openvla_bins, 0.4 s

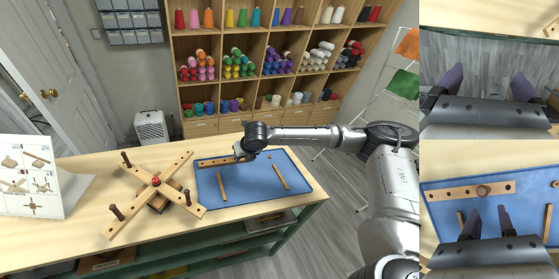R 133 67 689, -9 46 88, 97 -16 18, 34. L -504 261 255, -3 52 85, 99 -9 9, 94. Base. Camera 1470, 0 -74 -67

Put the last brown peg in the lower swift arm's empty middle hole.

127 129 132 128 128 128 93 128 128 128 128 128 128 255 128 128 128
